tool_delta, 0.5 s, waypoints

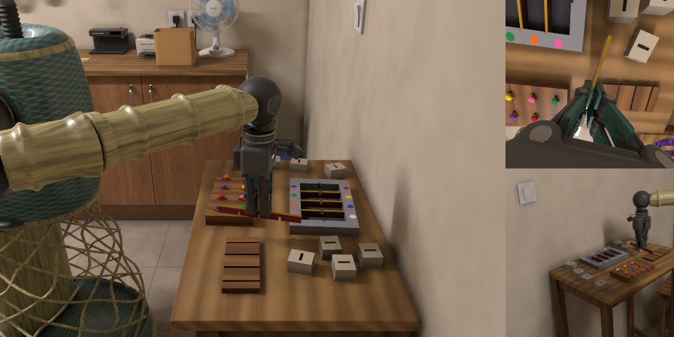R 10 486 799, 0 100 0, -24 0 -97, 3. Camera 571, 0 45 89, 100 0 0

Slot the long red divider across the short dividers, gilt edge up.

R551433499500500574497
